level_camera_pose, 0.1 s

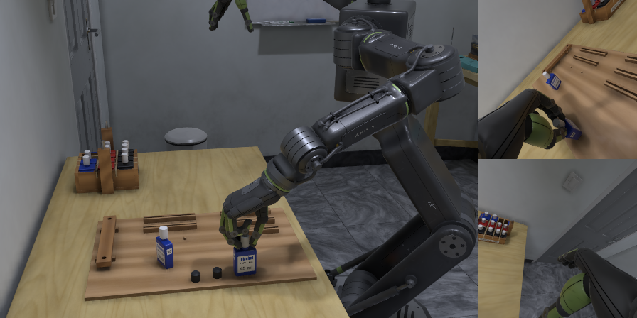R -22 225 1586, 0 100 0, -93 0 36, 96, tips 15 -12 123, 21 106 124, 4 106 125, -13 107 122, -28 104 102. L 12 529 906, 1 100 1, 99 -1 -12, 10, tips 15 -34 125, 24 -58 126, 6 -59 126, -10 -40 66, -22 -39 60. Base. Camera 611, 0 37 93, 100 0 0
R494556647500600500407500536096t500500500i500500500m500500500r500500500l500500500 L503632476501600501599499488010t500500500i500500500m500500500r500500500l500500500 B500500500

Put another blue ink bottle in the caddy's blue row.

L503632476501600501599499488000t500492497i499503499m500503498r500500498l501500498
